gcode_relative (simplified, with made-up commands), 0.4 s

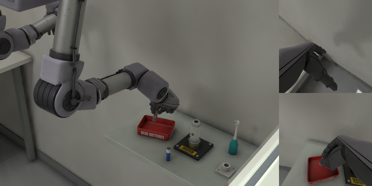R 329 -222 92, 7 40 -92, 98 -18 0, 5, tips 16 35 124, 21 56 125, 5 54 126, -12 42 56, -28 40 51. L 376 346 196, 4 1 -100, -45 -89 -3, 96, tips 15 12 123, 26 -105 124, 5 -106 125, -16 -106 122, -40 -102 103. Base. Camera -555 -872 818, 66 55 -52, 64 -77 1

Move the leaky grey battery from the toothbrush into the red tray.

T1 G91 G1 X-3.1 Y3.9 Z-24.9 A-3.8 B-3.2 C0.2 S0.0
T1 M100 (thumb) -1.5 -0.3 -0.2
T1 M100 (index) 0.1 -1.1 -0.1
T1 M100 (ring) -0.1 1.0 -0.9
